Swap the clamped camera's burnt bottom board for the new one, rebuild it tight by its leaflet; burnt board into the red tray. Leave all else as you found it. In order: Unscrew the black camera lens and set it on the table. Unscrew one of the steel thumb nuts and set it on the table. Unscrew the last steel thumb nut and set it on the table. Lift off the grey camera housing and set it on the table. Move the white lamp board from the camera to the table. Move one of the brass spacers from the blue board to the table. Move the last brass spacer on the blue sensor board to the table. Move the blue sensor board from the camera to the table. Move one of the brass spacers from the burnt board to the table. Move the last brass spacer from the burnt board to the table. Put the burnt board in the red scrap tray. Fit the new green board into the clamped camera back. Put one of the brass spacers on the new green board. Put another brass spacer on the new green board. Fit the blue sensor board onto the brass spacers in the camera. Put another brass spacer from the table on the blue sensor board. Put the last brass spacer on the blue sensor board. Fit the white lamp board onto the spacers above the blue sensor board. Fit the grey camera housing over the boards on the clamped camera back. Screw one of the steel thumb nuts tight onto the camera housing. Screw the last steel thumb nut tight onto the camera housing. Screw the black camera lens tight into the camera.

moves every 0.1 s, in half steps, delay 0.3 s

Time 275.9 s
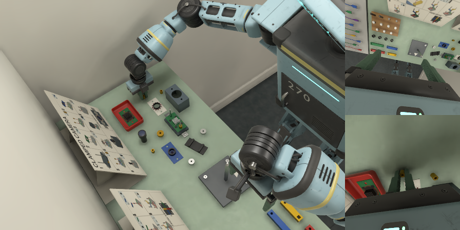C556 R440802475500600500581500559013e500712510 L531704325500600500442500581110e596682298

R523432476
R539430463
R553440451501500498500
R561450441
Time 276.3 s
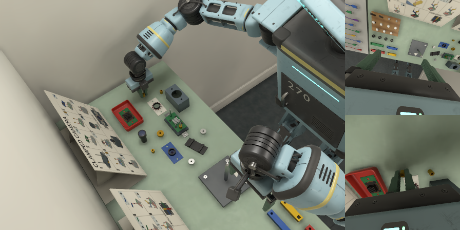C556 R441793473500600500581500559013e502708514 L531704325500600500442500581110e596682298

R562458437
R566468434e498488499
R568474433
R565484436
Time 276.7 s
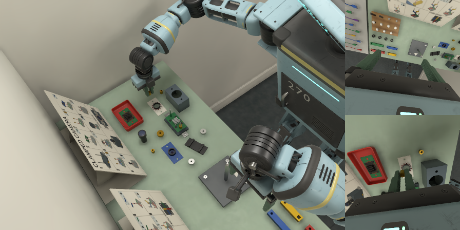C556 R455779460500600500581500559013e504705517 L531704325500600500442500581110e596682298

R559496442
R542508460
R522514478
R510512491
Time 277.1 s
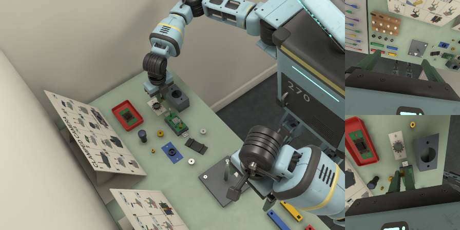C556 R468775448500600500581500559013e502705515 L532704325500600500442500581110e596682298

hold
hold
hold
hold
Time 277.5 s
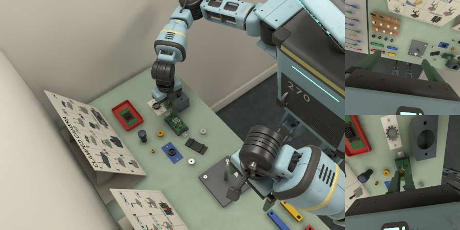C556 R472778443500600500581500559013e501706513 L531704325500600500442500581110e596682298

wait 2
R500504500
R497508501
R497510501
R500510500
R501510498
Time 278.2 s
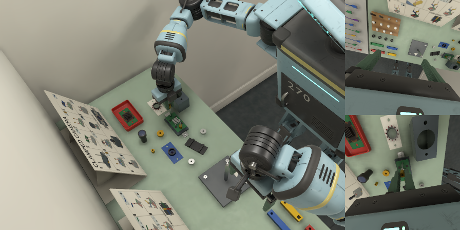C556 R472778444500600500581500559013e501706513 L531704325500600500442500581110e596682298

R500508500
hold
hold
hold
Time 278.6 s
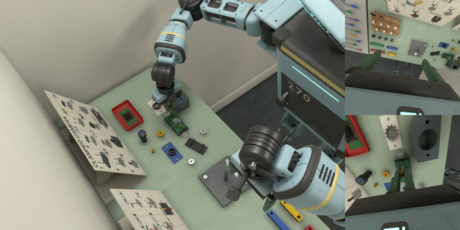C556 R472781444500600500581500559013e501707513 L531704325500600500442500581110e596682298

R500510500
R500522500
R501538498
R501548498
R500548500
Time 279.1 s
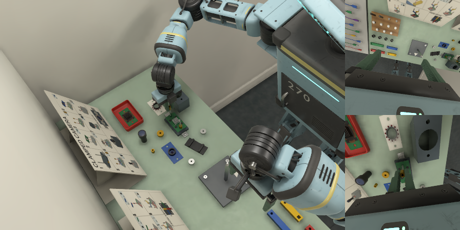C556 R472782444500600500581500559013e500707512 L532704325500600500442500581110e596682298

R500540500e494506492
R500528500
R498516499
hold
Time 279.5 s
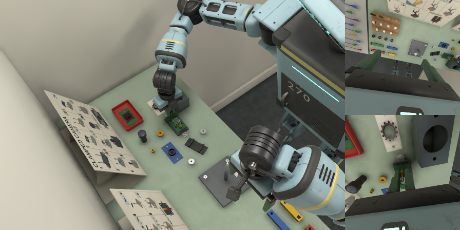C556 R472792444501600500581499559013e499710510 L531704325500600500442500581110e596682298

R500502500
hold
hold
R500502500500500500513
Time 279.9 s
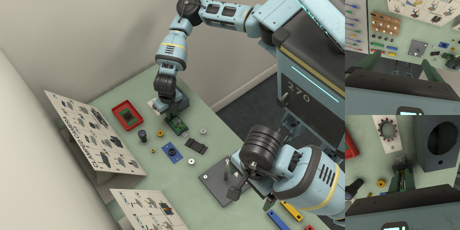C556 R472795444500600500581500559013e499710510 L532704325500600500442500581110e596682298

R500500500
hold
hold
hold
hold
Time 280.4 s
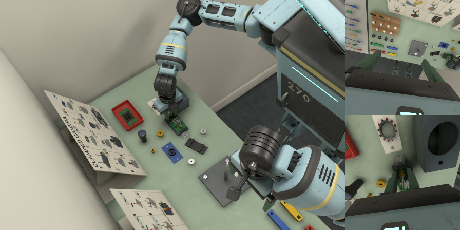C556 R472795444500600500581500559026e499710510 L531704325500600500442500581110e596682298

R500490500
R500478500
R500458500
R500442500
R500438500
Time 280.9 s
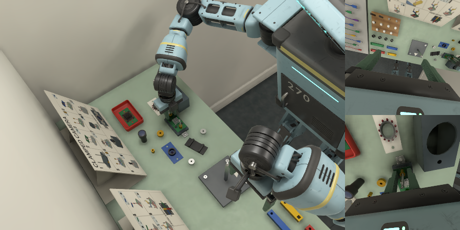C556 R472793444500600500581500559026e499710510 L531704325500600500442500581110e596682298

R501442498500500500518
R502452484
R502468465
R501486437
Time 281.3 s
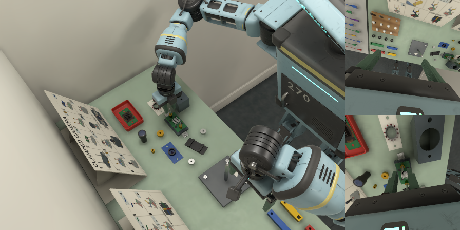C556 R472778443500600500581500559037e501706513 L531704325500600500442500581110e596682298

R501500413e462504427
R502512405
R501522407
R503536412
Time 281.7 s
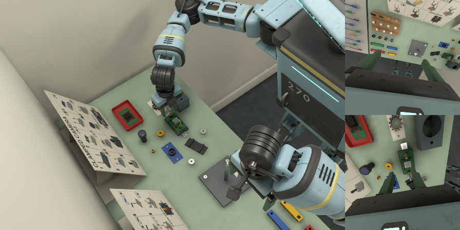C556 R472776430500600500581500559044e495707503 L531704325500600500442500581110e596682298

R501542418
R501554430
R501562448
R500550470
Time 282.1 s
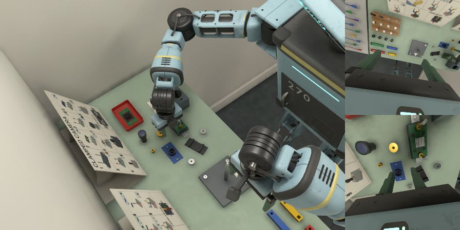C556 R473783411500600500581500559044e489711484 L531704325500600500442500581110e596682298

R500534489
R499516497
hold
R500500500
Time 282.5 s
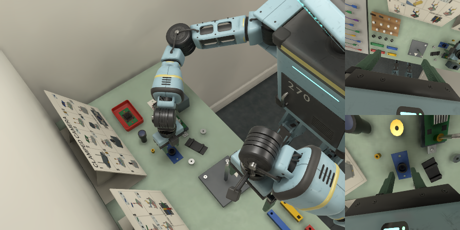C556 R473793403500600500581500559044e489717476 L531704325500600500442500581110e596682298

hold
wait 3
R500514500e499498497
R499526502
R500532500
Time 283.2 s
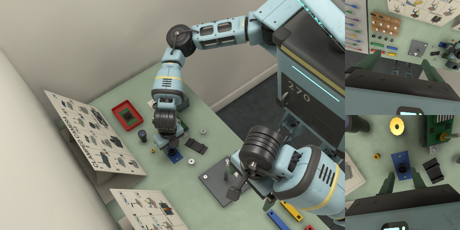C556 R473794403500600500581500559044e489717476 L531704325500600500442500581110e596682298

R500530500
R502518501
hold
hold
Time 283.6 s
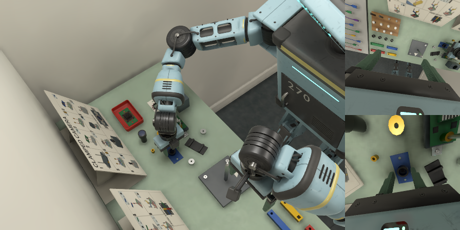C556 R473800403500600500581500559044e489719474 L531704325500600500442500581110e596682298

R500500500501500498475
hold
R500500500500500500500
hold
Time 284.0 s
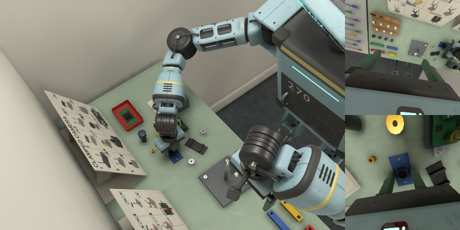C556 R473801403500600500581500559044e489720474 L531704325500600500442500581110e596682298

hold
hold
R500488500
R499470502
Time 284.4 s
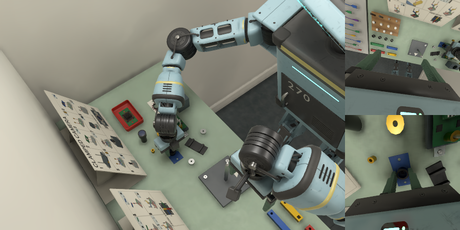C556 R473801403500600500581500559031e489720474 L531704325500600500442500581110e596682298

R501442509
R503420520
R504414542
R508424562
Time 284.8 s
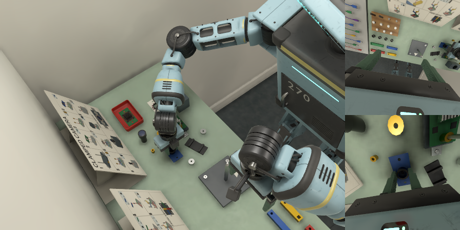C556 R473794404500600500581500559031e489717477 L531704325500600500442500581110e596682298

R510438580e517462584
R512454591
R514476594
R513494589
